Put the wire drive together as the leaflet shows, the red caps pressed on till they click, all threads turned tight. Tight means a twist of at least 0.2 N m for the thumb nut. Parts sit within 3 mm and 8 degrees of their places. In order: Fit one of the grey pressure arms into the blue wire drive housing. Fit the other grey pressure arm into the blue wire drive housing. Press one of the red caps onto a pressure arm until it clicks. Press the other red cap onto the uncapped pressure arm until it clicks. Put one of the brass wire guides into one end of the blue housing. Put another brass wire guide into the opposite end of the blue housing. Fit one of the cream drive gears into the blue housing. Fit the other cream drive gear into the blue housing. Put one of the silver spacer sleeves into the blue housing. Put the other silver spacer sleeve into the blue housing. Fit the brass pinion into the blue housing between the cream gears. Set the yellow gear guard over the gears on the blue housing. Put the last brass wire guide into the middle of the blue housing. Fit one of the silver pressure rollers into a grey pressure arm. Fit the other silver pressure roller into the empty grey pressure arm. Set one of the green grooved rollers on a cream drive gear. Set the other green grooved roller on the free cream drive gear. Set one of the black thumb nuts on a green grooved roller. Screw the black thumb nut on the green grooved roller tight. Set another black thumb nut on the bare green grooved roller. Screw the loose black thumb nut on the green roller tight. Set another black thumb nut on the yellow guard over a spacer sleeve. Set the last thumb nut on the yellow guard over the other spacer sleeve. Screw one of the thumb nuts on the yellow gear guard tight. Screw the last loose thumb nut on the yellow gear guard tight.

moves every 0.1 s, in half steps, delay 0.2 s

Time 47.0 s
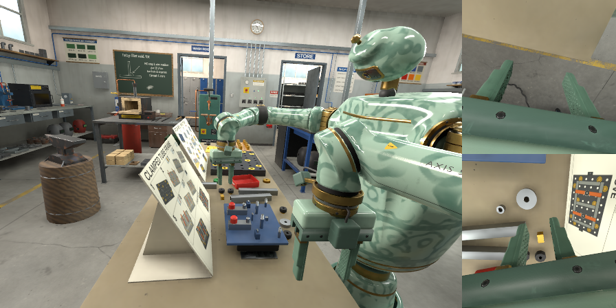C516 R499580432502600494405500468030e536521499 L541572322500600500600500507069e585521264

R497540528
R501522506
hold
hold
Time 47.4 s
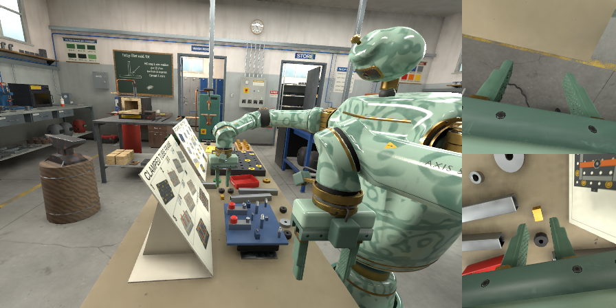C516 R496591449500600500402500479030e540525505 L541572322500600500600500507069e585521264

hold
R502514499
R502530499
R502546500500502500500
R502554500
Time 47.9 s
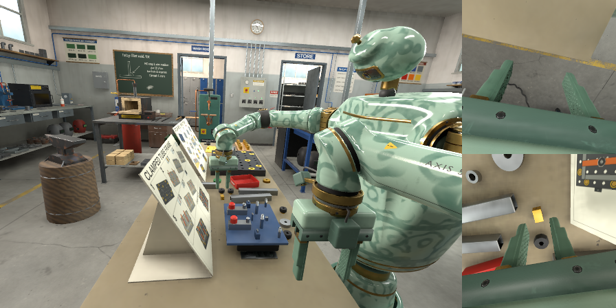C516 R496593449500600500402500479030e540526505 L541572322500600500600500507069e585521264

R504546501
R502530500
hold
hold
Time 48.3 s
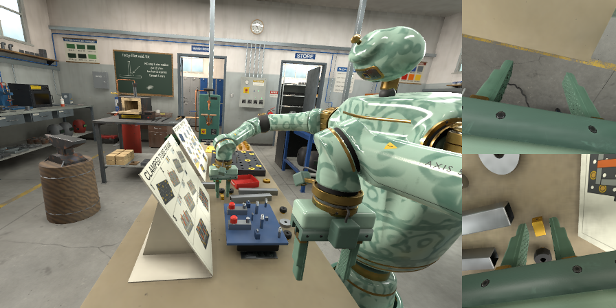C516 R496603449501600500402500480030e540532504 L541572322500600500600500507069e585521264

R502500500
R502500500500500500470
hold
hold
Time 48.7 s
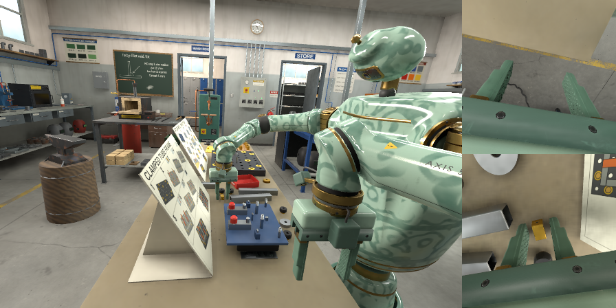C516 R496605449500600500402500480030e540532504 L541572322500600500600500507069e585521264

hold
hold
hold
R500478498
R501450494
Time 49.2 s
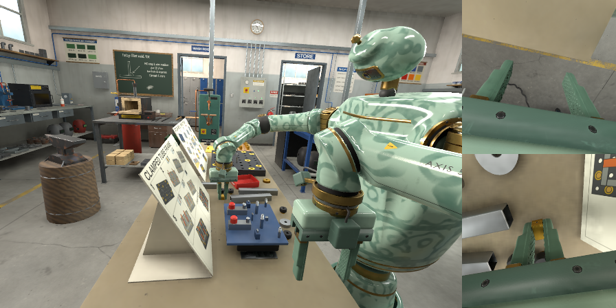C516 R496605449500600500402500480013e540532504 L541572322500600500600500507069e585521264

R506414477500502500500
R513394454500504500500
R523394421500504500500e472446464
R533414399500506498500
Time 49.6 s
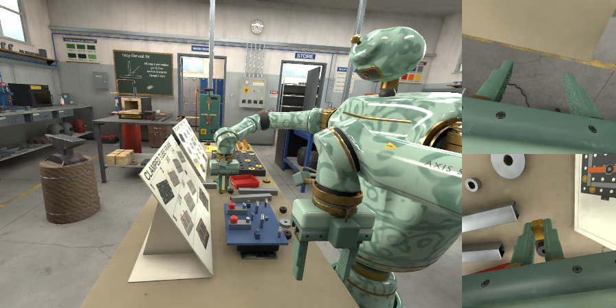C516 R497593446500600500402500481013e540528504 L541572322500600500600500507069e585521264

R536436383500506498500
R541450374498506500500
R542460370498506500500
R544466369498506500500
